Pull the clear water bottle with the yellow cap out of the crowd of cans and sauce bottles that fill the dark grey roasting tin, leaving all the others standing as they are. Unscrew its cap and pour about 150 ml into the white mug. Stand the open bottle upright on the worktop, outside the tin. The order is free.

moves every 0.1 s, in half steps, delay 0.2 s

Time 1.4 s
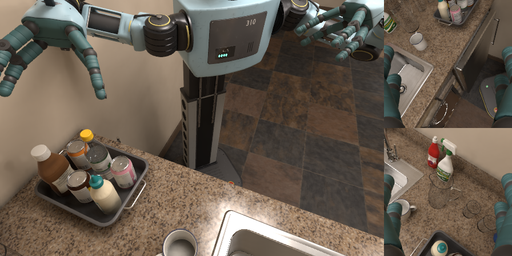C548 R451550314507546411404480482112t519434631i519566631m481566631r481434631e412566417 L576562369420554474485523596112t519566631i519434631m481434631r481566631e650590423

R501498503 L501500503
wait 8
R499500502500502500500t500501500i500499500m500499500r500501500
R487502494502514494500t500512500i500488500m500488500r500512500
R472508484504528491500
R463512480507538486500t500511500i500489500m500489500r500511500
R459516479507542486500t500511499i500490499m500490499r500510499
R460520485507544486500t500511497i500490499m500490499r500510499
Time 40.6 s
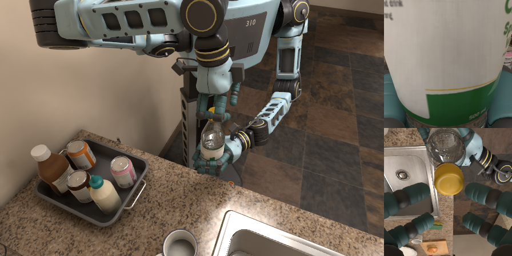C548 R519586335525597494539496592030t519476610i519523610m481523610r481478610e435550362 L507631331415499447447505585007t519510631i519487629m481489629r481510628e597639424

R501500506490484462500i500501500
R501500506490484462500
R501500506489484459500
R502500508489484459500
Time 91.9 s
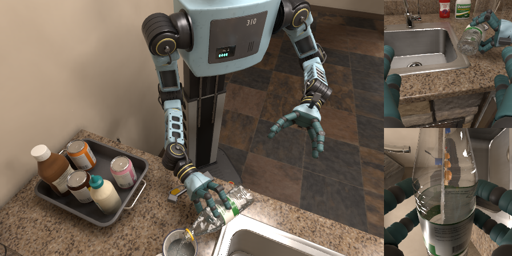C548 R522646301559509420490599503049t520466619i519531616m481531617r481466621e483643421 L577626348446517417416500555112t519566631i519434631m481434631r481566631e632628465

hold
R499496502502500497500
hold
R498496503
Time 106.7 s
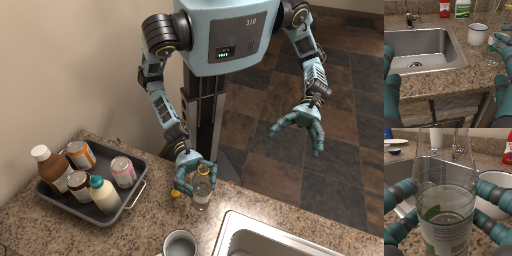C548 R510646319538502407407500462049t520465619i519531616m481531616r481466621e460634440 L577626348446517417416500555112t519566631i519434631m481434631r481566631e632628465

hold
hold
hold
hold
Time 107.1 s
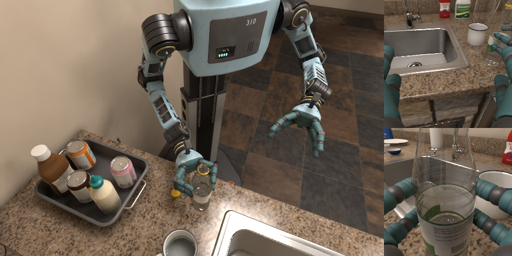C548 R510646319538502407407500462049t520465619i519531616m481531616r481466621e460634440 L577626348446517417416500555112t519566631i519434631m481434631r481566631e632628465

hold
hold
hold
hold
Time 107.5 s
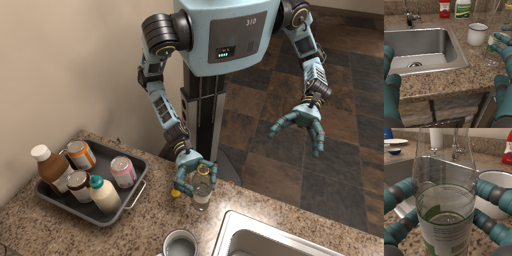C548 R510646319538502407407500462049t520465619i519531616m481531616r481466621e460634440 L577626348446517417416500555112t519566631i519434631m481434631r481566631e632628465

hold
hold
hold
hold
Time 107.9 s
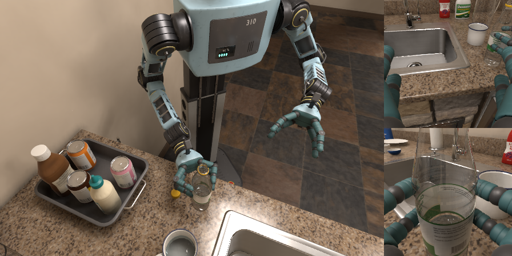C548 R510646319538502407407500462049t520465619i519531616m481531616r481466621e460634440 L577626348446517417416500555112t519566631i519434631m481434631r481566631e632628465

hold
hold
hold
hold
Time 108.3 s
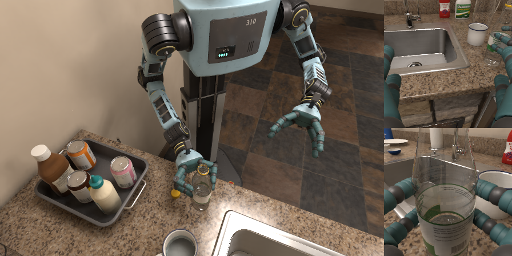C548 R510646319538502407407500462049t520465619i519531616m481531616r481466621e460634440 L577626348446517417416500555112t519566631i519434631m481434631r481566631e632628465

hold
hold
hold
hold
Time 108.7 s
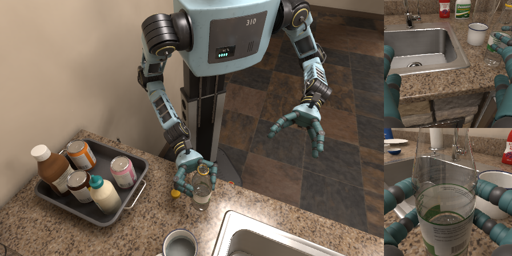C548 R510646319538502407407500462049t520465619i519531616m481531616r481466621e460634440 L577626348446517417416500555112t519566631i519434631m481434631r481566631e632628465

hold
hold
hold
hold
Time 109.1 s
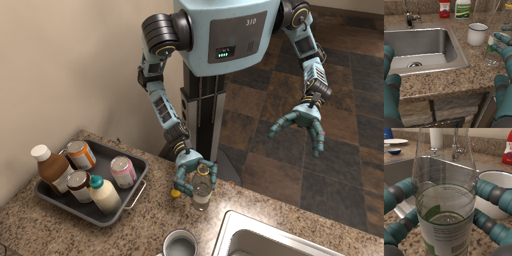C548 R510646319538502407407500462049t520465619i519531616m481531616r481466621e460634440 L577626348446517417416500555112t519566631i519434631m481434631r481566631e632628465

hold
hold
hold
hold
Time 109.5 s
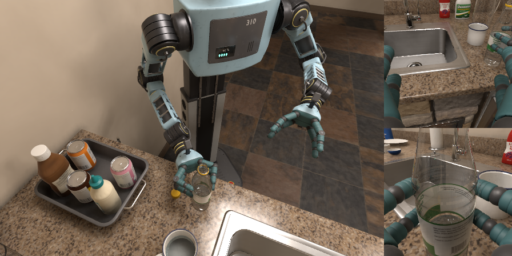C548 R510646319538502407407500462049t520465619i519531616m481531616r481466621e460634440 L577626348446517417416500555112t519566631i519434631m481434631r481566631e632628465

hold
hold
hold
hold
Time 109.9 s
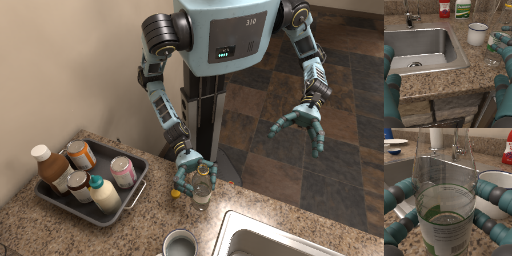C548 R510646319538502407407500462049t520465619i519531616m481531616r481466621e460634440 L577626348446517417416500555112t519566631i519434631m481434631r481566631e632628465

hold
hold
hold
hold
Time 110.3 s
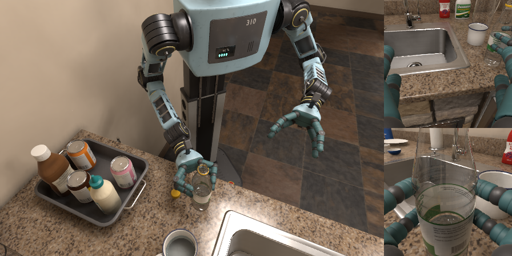C548 R510646319538502407407500462049t520465619i519531616m481531616r481466621e460634440 L577626348446517417416500555112t519566631i519434631m481434631r481566631e632628465

hold
hold
hold
hold
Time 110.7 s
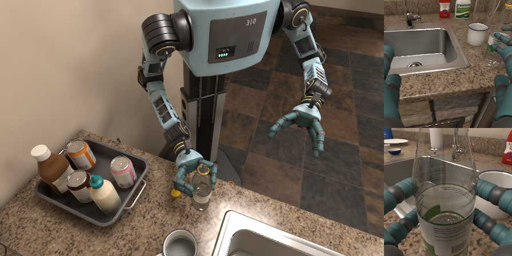C548 R510646319538502407407500462049t520465619i519531616m481531616r481466621e460634440 L577626348446517417416500555112t519566631i519434631m481434631r481566631e632628465

hold
hold
hold
hold
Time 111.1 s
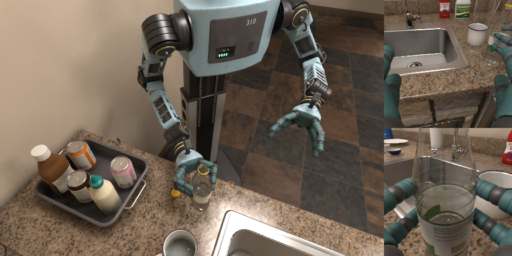C548 R510646319538502407407500462049t520465619i519531616m481531616r481466621e460634440 L577626348446517417416500555112t519566631i519434631m481434631r481566631e632628465

hold
hold
hold
hold
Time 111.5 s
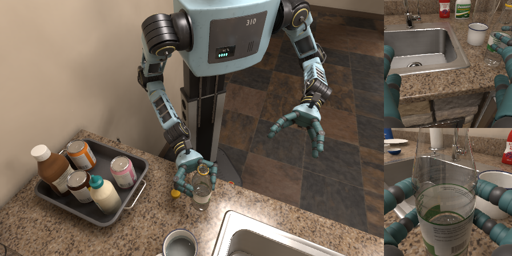C548 R510646319538502407407500462049t520465619i519531616m481531616r481466621e460634440 L577626348446517417416500555112t519566631i519434631m481434631r481566631e632628465

hold
hold
hold
hold
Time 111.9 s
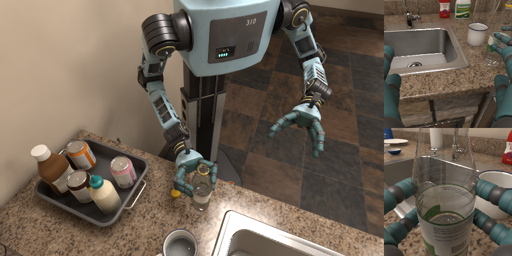C548 R510646319538502407407500462049t520465619i519531616m481531616r481466621e460634440 L577626348446517417416500555112t519566631i519434631m481434631r481566631e632628465

hold
hold
hold
hold
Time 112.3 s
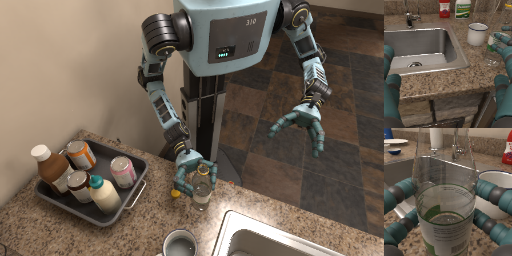C548 R510646319538502407407500462049t520465619i519531616m481531616r481466621e460634440 L577626348446517417416500555112t519566631i519434631m481434631r481566631e632628465

hold
hold
hold
hold
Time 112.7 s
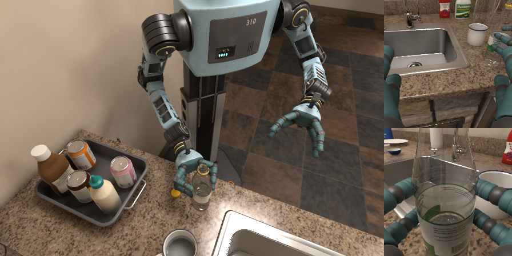C548 R510646319538502407407500462049t520465619i519531616m481531616r481466621e460634440 L577626348446517417416500555112t519566631i519434631m481434631r481566631e632628465

Rt499514495i500482492m500481491r500521492
Rt499506498i500492497m500492497r500509497
Rt500499501i500501501m500501501r500499502
Rt501497506i500504504m500504504r500498506
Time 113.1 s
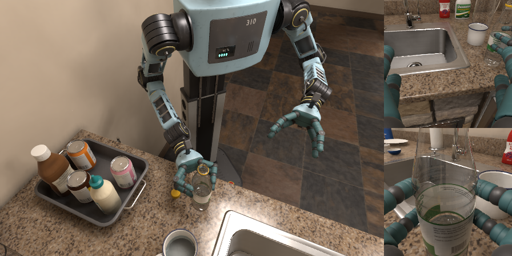C548 R510646319538502407407500462049t519465619i519531616m481531616r481466620e460634440 L577626348446517417416500555112t519566631i519434631m481434631r481566631e632628465

Rt502496510i500505508m500505508r500496511
Rt502486511i500516515m500515515r500486510
Rt500488507m500514512r500486506
Rt499492502i500512507m500512507r500491502
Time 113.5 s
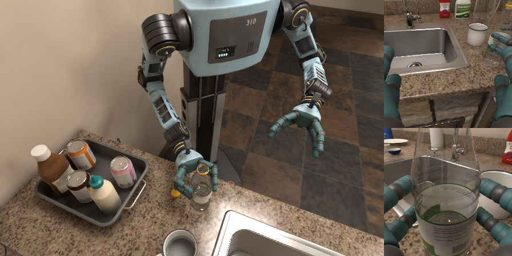C548 R510646319538502407407500462060t520460627i519537622m481537622r481461628e460634440 L577626348446517417416500555112t519566631i519434631m481434631r481566631e632628465

R499498502m500505501
Rt499499500
Rt499499500
Rr500499499
